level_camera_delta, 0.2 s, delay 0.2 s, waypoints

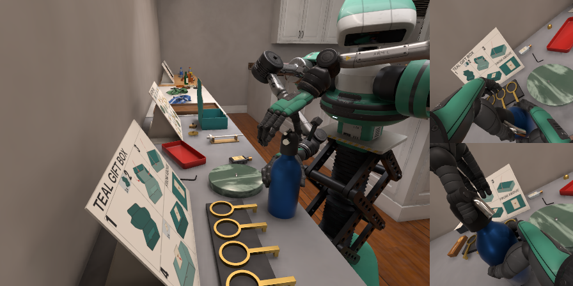R 204 351 595, -16 42 -89, -98 0 18, 77, tips 15 2 124, 21 92 125, 5 95 125, -12 94 121, -27 91 109. L 180 228 619, 0 100 -1, 98 0 21, 94, tips 10 9 123, 21 -100 125, 4 -100 125, -12 -100 122, -28 -100 105. Base. Camera 1256, 0 37 93, 100 -1 0

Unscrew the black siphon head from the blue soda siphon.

R500501498500500500485t502545493i499476499m499485499r500492501l500500500 L464500506500497500493t506498501i500507500m500506500r500506500l500501501 B500500500
